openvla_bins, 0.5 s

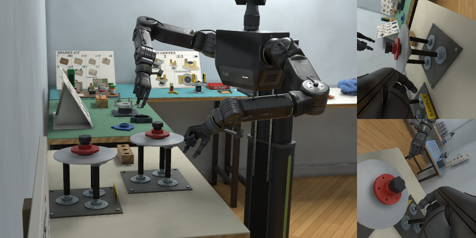R -145 -60 1952, -31 95 11, 28 20 -94, 45, tips 12 0 104, 13 78 106, 5 37 62, -8 34 54, -18 34 48. L 39 111 1680, -53 84 -8, 45 20 -87, 36, tips 12 -6 104, 13 -72 105, 5 -37 62, -8 -34 56, -18 -33 50. Base. Camera 649, 2 -98 -21

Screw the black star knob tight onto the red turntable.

96 117 163 119 120 160 142 128 128 128 128 128 128 128 128 128 128 128 129 128 128 129 128 128 128 128 128 128 112 128 128 128 128 128 128 128 128 128 128 128 128 128 128 128 128 128 128
